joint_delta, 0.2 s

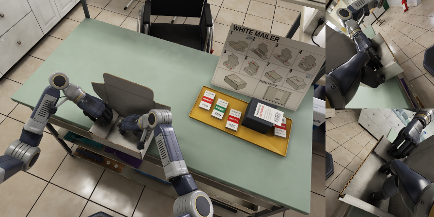R joints 26 63 -71 71 88 -73 -55, 518 -26 867, 2 2 -100, 0 100 2, 75, tips 15 -1 124, 21 88 126, 4 91 125, -13 92 122, -27 94 107. L joints 19 45 -23 75 64 -105 -67, 507 112 903, -1 -14 -99, 0 99 -14, 25, tips 15 -28 122, 21 -67 124, 4 -69 124, -12 -74 122, -27 -76 109. Torso joints 549. Base. Camera 159 -272 1753, 51 17 -84, 37 -93 4

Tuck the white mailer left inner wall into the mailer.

R500485494487496509482498t500504500i500503500m500501500r500500500l500500500 L488507475500466503511485t501490498i499501500m500498501r500503500l500503500 T499
